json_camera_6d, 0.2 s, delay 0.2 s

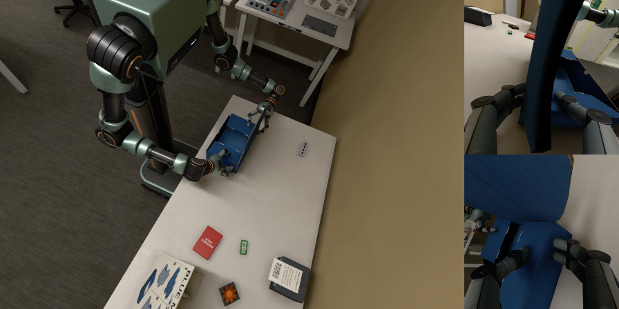R -12 33 999, 54 -10 84, -4 99 14, 34, tips 0 -26 143, 12 26 145, -12 25 145. L 110 -137 1116, -56 83 -9, -82 -56 -7, 43, tips 0 27 145, 12 -30 146, -12 -36 146. Base. Camera 1753, 14 -49 -86
{"right": {"position": [-0.012, 0.033, 0.999], "rotation": [0.843, 0.106, -0.528, -0.038, 0.990, 0.139], "gripper": 0.034, "thumb": [0.000, -0.026, 0.143], "index": [0.012, 0.026, 0.145], "middle": [-0.012, 0.025, 0.145]}, "left": {"position": [0.110, -0.137, 1.116], "rotation": [0.110, -0.036, -0.993, -0.823, -0.564, -0.071], "gripper": 0.043, "thumb": [0.000, 0.027, 0.145], "index": [0.012, -0.030, 0.146], "middle": [-0.012, -0.036, 0.146]}, "base": [0.000, 0.000, 0.000]}

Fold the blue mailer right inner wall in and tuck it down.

{"right": {"position": [-0.017, 0.035, 1.007], "rotation": [0.824, 0.140, -0.549, -0.109, 0.990, 0.089], "gripper": 0.042, "thumb": [0.000, -0.030, 0.144], "index": [0.012, 0.030, 0.146], "middle": [-0.012, 0.029, 0.146]}, "left": {"position": [0.106, -0.136, 1.124], "rotation": [0.096, -0.039, -0.995, -0.824, -0.564, -0.057], "gripper": 0.029, "thumb": [0.000, 0.018, 0.143], "index": [0.012, -0.021, 0.145], "middle": [-0.012, -0.033, 0.146]}, "base": [0.000, 0.000, 0.000]}
